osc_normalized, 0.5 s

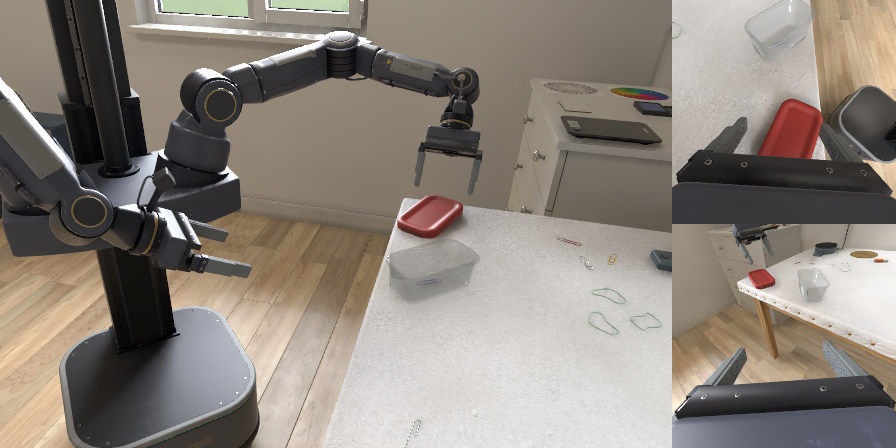R 461 91 850, 4 88 -47, 100 -5 0, 110. L 406 591 847, 38 -45 -81, -76 -65 0, 104. Camera 1131 -119 1273, -75 46 -47, 51 86 3

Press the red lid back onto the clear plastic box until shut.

[0.000, 0.000, 0.000, 0.000, 0.000, 0.000, -1.00, -0.160, 0.142, -0.005, 0.011, -0.005, -0.451, -0.96]
